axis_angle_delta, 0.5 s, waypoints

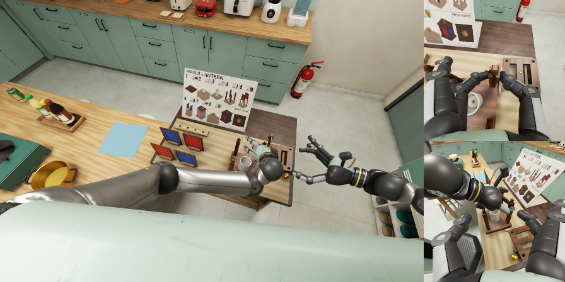R 400 -285 305, 42 83 -37, 90 -44 2, 85, tips 0 -52 145, 23 100 131, 0 50 147, -23 100 131. L 516 -194 192, 74 -12 -66, -18 -98 -2, 12, tips 0 15 144, 23 -80 145, 0 -15 145, -23 -80 145. Base. Head 6 58. Camera 122 3 850, 52 5 -85, 10 -100 0

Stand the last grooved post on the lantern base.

right position: 0.0 0.0 0.0; rotation: -0.52 -0.83 0.20 0.5; gripper: 8.5; thumb: 0.0 -0.1 0.0; index: 0.0 0.2 -0.2; middle: 0.0 0.0 0.0; ring: 0.0 0.2 -0.2
left position: 0.0 0.0 -1.1; rotation: -0.01 0.03 1.00 0.3; gripper: 0.1; thumb: 0.0 -1.3 -0.5; index: 0.0 0.0 0.0; middle: 0.0 2.0 -0.9; ring: 0.0 0.0 0.0
base: 0.0 0.0 0.0
